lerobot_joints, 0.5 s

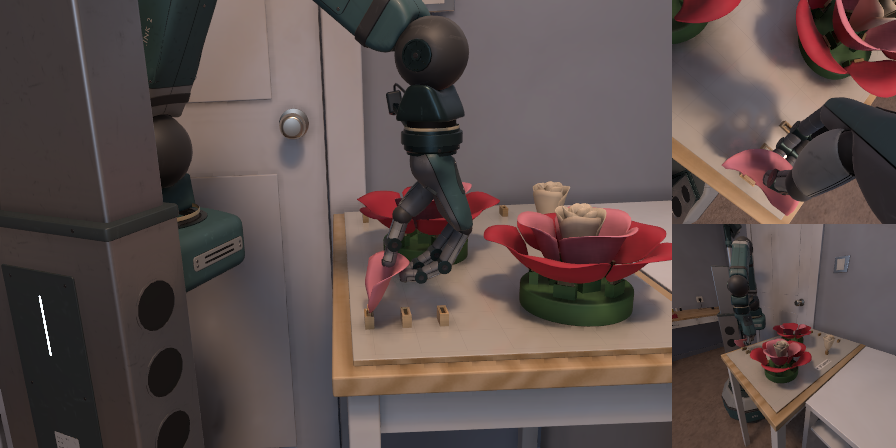R joints 95 18 110 52 -33, 20 -406 85, -28 53 -80, 37 -70 -60, 8, tips 16 35 124, 21 59 125, 4 58 125. Torso joints 477. Base. Camera -610 -664 329, 85 46 -27, 46 -88 -5
{"j1.pos": 94.8, "j2.pos": 18.2, "j3.pos": 109.6, "j4.pos": 52.4, "j5.pos": -32.7, "grip.pos": 9, "thumb_x.pos": 15.7, "thumb_y.pos": 35.1, "thumb_z.pos": 124.2, "index_x.pos": 21.1, "index_y.pos": 58.9, "index_z.pos": 125.4, "middle_x.pos": 4.2, "middle_y.pos": 57.8, "middle_z.pos": 125.4, "t1.pos": 476.7, "forward.pos": 0.0, "left.pos": 0.0, "turn_left.pos": 0.0}

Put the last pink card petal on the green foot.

{"j1.pos": 95.1, "j2.pos": 17.9, "j3.pos": 110.2, "j4.pos": 52.1, "j5.pos": -32.9, "grip.pos": 0, "thumb_x.pos": 15.3, "thumb_y.pos": 41.7, "thumb_z.pos": 122.6, "index_x.pos": 21.2, "index_y.pos": 52.4, "index_z.pos": 124.4, "middle_x.pos": 4.2, "middle_y.pos": 53.2, "middle_z.pos": 124.4, "t1.pos": 476.7, "forward.pos": 0.0, "left.pos": 0.0, "turn_left.pos": 0.0}
